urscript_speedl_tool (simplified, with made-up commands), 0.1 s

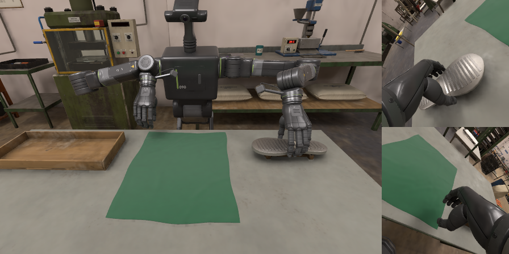R -165 357 693, 0 100 0, -8 0 -100, 45, tips 15 17 124, 21 77 125, 4 77 125, -12 78 122, -28 80 109. L 312 385 553, 0 100 0, 4 0 100, 81, tips 16 0 125, 20 -96 125, 4 -95 125, -13 -94 122, -28 -92 108. Base. Camera 1249, -1 49 87, 100 3 0

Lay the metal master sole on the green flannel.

right: speedl(in_tool([0.000, 0.000, 0.000, 0.00, 0.00, 0.00]), a=5)
right: rq_move(135)
right: set_thumb([0.000, 0.000, 0.000])
right: set_index([0.000, 0.000, 0.000])
right: set_middle([0.000, 0.000, 0.000])
right: set_ring([0.000, 0.000, 0.000])
right: set_little([0.000, 0.000, 0.000])
left: speedl(in_tool([0.124, -0.017, -0.139, 0.00, 0.00, 0.00]), a=5)
left: rq_move(81)
left: set_thumb([0.000, 0.000, 0.000])
left: set_index([0.000, 0.000, 0.000])
left: set_middle([0.000, 0.000, 0.000])
left: set_ring([0.000, 0.000, 0.000])
left: set_little([0.000, 0.000, 0.000])
set_base([0.000, 0.000, 0.00])
